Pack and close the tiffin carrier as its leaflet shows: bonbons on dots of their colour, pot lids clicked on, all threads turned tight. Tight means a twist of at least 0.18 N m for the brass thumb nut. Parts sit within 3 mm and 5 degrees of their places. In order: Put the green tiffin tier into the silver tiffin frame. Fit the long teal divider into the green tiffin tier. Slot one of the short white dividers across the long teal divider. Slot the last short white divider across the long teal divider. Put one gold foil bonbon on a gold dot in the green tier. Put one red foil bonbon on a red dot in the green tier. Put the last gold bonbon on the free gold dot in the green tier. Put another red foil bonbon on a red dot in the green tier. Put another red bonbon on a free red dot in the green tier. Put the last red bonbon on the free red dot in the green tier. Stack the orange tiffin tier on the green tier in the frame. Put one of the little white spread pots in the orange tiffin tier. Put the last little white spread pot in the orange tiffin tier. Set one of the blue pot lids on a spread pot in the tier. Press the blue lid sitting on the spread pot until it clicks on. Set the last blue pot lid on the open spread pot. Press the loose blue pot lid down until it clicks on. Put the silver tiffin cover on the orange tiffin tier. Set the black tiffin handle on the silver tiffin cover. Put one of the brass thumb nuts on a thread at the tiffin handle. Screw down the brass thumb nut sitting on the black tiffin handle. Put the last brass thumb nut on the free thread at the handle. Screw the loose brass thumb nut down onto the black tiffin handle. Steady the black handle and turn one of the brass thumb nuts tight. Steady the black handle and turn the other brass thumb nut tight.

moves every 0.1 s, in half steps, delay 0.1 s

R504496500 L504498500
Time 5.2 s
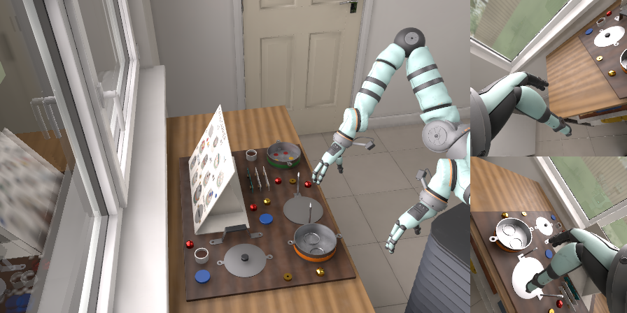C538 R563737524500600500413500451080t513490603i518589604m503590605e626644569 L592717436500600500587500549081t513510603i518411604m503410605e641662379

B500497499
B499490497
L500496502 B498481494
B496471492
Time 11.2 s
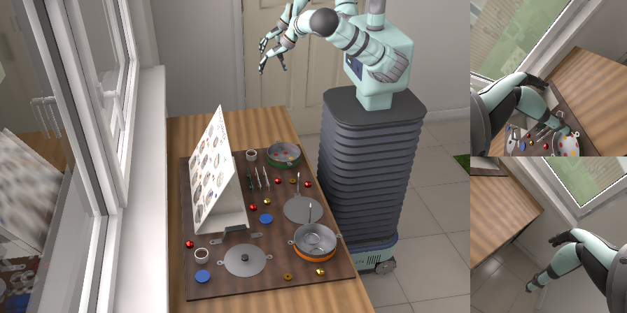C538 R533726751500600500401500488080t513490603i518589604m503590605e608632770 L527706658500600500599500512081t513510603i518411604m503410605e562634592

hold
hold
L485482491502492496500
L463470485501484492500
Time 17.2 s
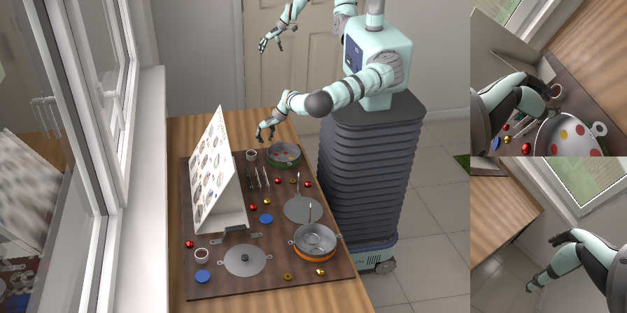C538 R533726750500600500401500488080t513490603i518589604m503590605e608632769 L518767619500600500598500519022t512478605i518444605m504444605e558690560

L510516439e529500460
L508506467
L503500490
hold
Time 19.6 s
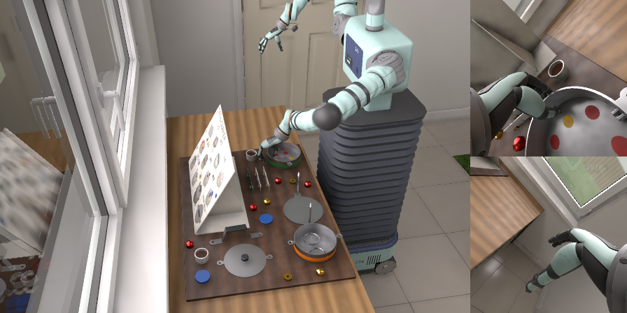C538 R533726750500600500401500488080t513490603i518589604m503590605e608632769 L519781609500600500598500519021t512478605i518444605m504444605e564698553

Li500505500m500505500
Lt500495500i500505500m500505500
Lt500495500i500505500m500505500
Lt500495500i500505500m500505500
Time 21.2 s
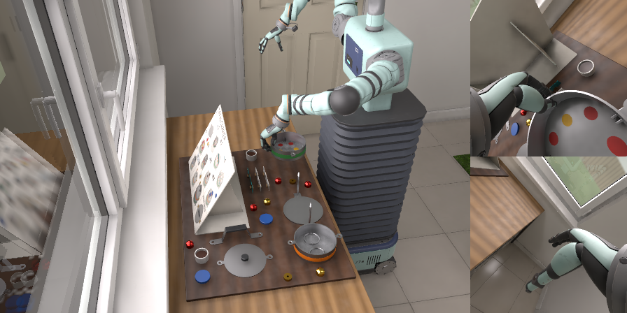C538 R533726750500600500401500488080t513490603i518589604m503590605e608631769 L521754589516599503597484517000t512464604i518457605m503457604e577673538

L513442409500502500500
L513450407500502498500
L515458405500502498500
L517466400500502500500
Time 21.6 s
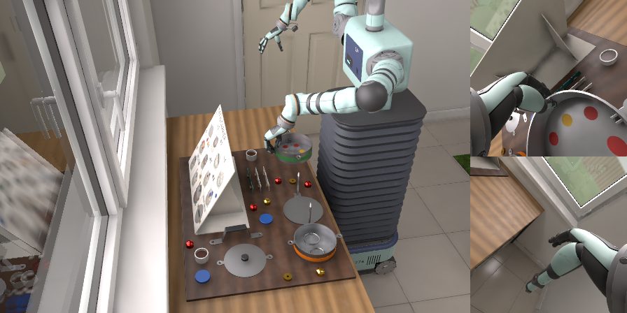C538 R533726750500600500401500488080t513490603i518589604m503590605e607632769 L523744572516599503598484515000t512464604i518457605m503457604e590667531

L517478399498502500500e563484481
L517492399498504498500e549488488
L515510401
L515530405
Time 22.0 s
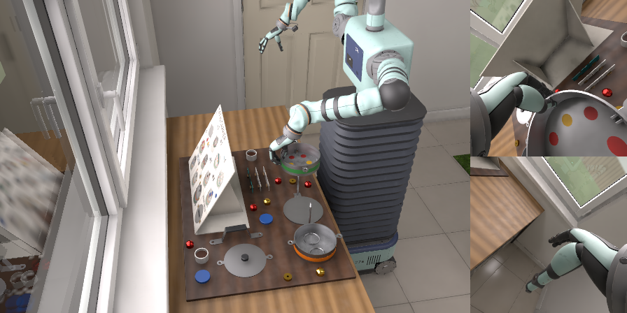C538 R533726750500600500401500488080t513490603i518589604m503590605e607632769 L526741549516599503598484513000t512464604i518457605m503456604e604664526

L514548421500502500500
L510560445
L506562469
L503554490
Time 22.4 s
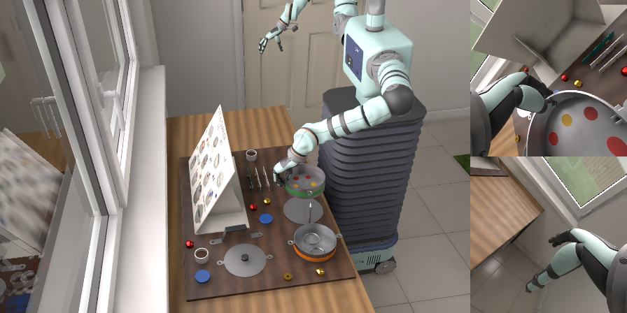C538 R533725750500600500401500488080t513490603i518589604m503590605e607632769 L528753534516599503598484512000t512464604i518457605m503456604e607667525

L504536502
L502514504
hold
hold
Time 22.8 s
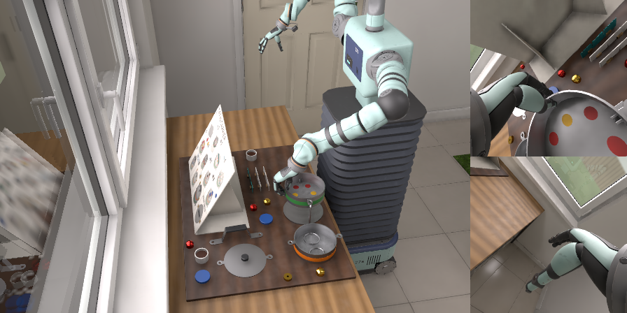C538 R533726750500600500401500488080t513490603i518589604m503590605e607632769 L528760533516599503598484512000t512464604i518457605m503456604e604671525

hold
hold
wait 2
L502496504
hold
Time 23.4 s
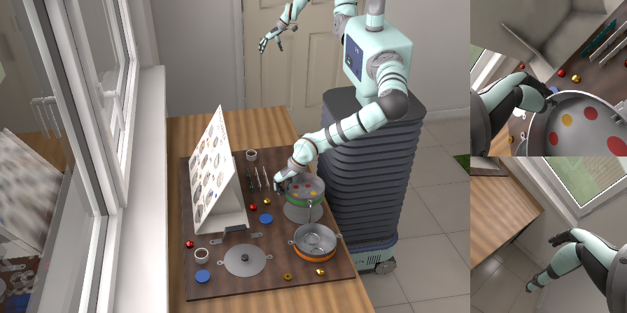C538 R533726750500600500401500488080t513490603i518589604m503590605e607632769 L528760533516599503598484512000t512464604i518457605m503456604e604671525

L502496502500500498500
hold
L502496502500498500500
L504494502500494502500
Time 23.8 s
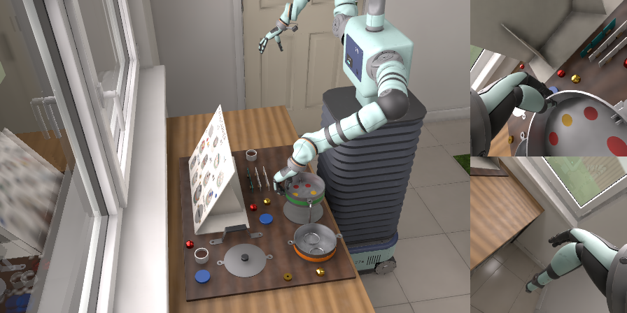C538 R533726750500600500401500488080t513490603i518589604m503590605e607632769 L528760534516599502598483512000t512464604i518457605m503456604e604671525

L504500502502492504500
L504510502
L502520502
L502530500
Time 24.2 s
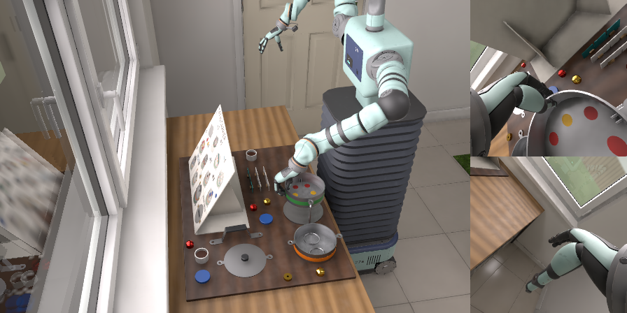C538 R533726750500600500401500488080t513490603i518589604m503590605e607632769 L529762534514599504598485516000t512464604i518457605m503457604e604672524

L502536500
L502542502
L502546502
L502546502e476526506
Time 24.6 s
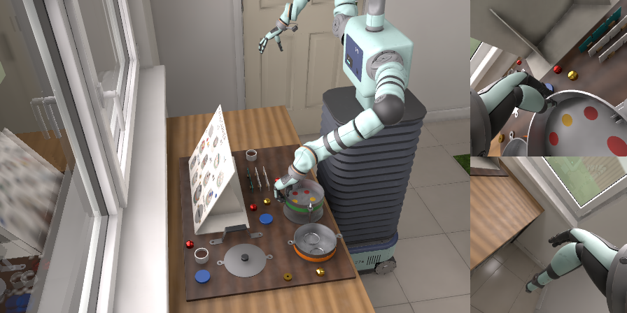C538 R533726750500600500401500488080t513490603i518589604m503590605e607632769 L529770534514599504598485516000t512464604i518457605m503457604e601676525

L502538500
L502524500
L502510502
L502502502
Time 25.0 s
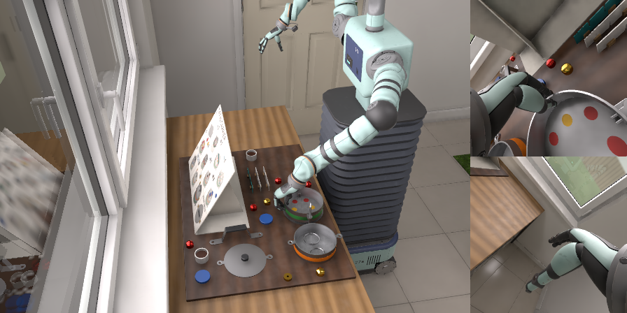C538 R533726750500600500401500488080t513490603i518589604m503590605e607632769 L529779534514599504598485516000t512464604i518457605m503457604e598682526

hold
hold
Lt506464476i497524485m501511494
Lt502486494i499509496m501504498
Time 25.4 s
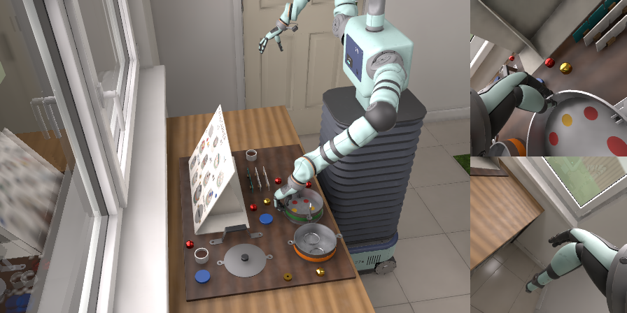C538 R533726750500600500401500488080t513490603i518589604m503590605e607632769 L529780534514599504598485516000t512464604i518457605m503457604e598682526

Lt500501500i500499500m499500500
Lt500501500i500499500m498499500
Lt500501500i500499500m499498500
Lt500501499i500498499m500498499
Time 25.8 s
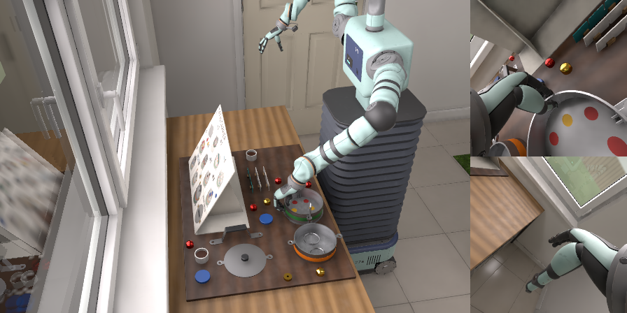C538 R533726750500600500401500488080t513490603i518589604m503590605e607632769 L529780534514599504598485516000t512466604i518455605m503455604e597682526

Lt500506500i500495500m500494500
Lt500511500i500490500m500491501
Lt500509500m500493501
Lt500505500i500495500
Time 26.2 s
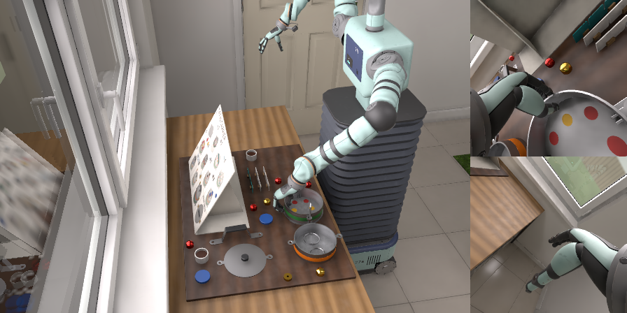C538 R533726750500600500401500488080t513490603i518589604m503590605e607632769 L529780534514599504598485516012t512473604i518449605m503448605e597682526

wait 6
L502496500
hold
hold
L502488500
L502478500
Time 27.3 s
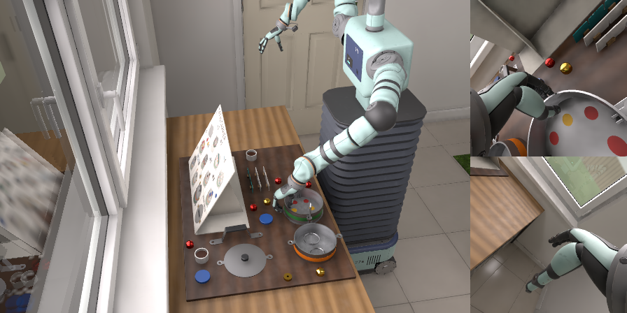C538 R533726750500600500401500488080t513490603i518589604m503590605e607632769 L529780534514599504598485516018t512476604i518446605m503446605e597682526

L502468502
L502460504
L502456502
L502462502
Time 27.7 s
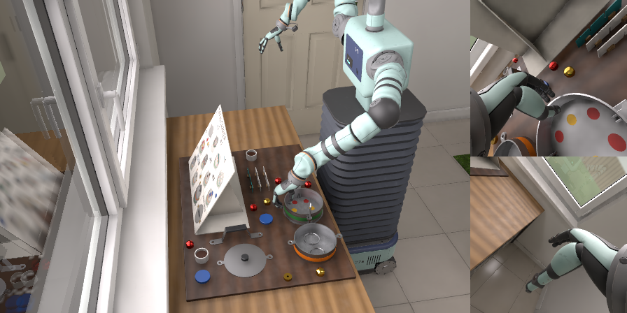C538 R533726750500600500401500488080t513490603i518589604m503590605e607632769 L529772534514599504598485516018t512476604i518446605m503446605e600677525

L502476500
hold
hold
hold
